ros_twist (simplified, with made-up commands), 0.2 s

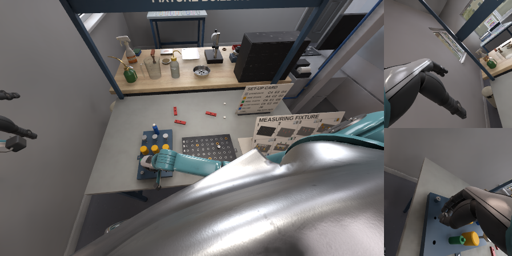R 343 40 79, 0 0 -100, 80 60 0, 9, tips 15 34 124, 24 58 126, 6 58 126. L 499 264 447, 56 0 -83, -83 0 -56, 96, tips 15 12 123, 21 -106 124, 4 -106 125. Base. Head -28 56. Camera 80 -34 721, 50 -27 -83, -48 -88 0

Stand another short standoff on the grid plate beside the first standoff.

right_twist: {linear: {x: -0.022, y: -0.153, z: 0.072}, angular: {x: 0.00, y: 0.00, z: 0.00}}
right_gripper: {position: 0.000}
right_thumb: {thumb_x: 0.000, thumb_y: 0.000, thumb_z: 0.000}
right_index: {index_x: 0.000, index_y: 0.000, index_z: 0.000}
right_middle: {middle_x: 0.000, middle_y: 0.000, middle_z: 0.000}
left_twist: {linear: {x: 0.000, y: 0.000, z: 0.000}, angular: {x: 0.00, y: 0.00, z: 0.00}}
left_gripper: {position: 0.096}
left_thumb: {thumb_x: 0.000, thumb_y: 0.000, thumb_z: 0.000}
left_index: {index_x: 0.000, index_y: 0.000, index_z: 0.000}
left_middle: {middle_x: 0.000, middle_y: 0.000, middle_z: 0.000}
cmd_vel: {linear: {x: 0.000, y: 0.000}, angular: {z: 0.00}}
head: {pan: 0.00, tilt: 0.00}
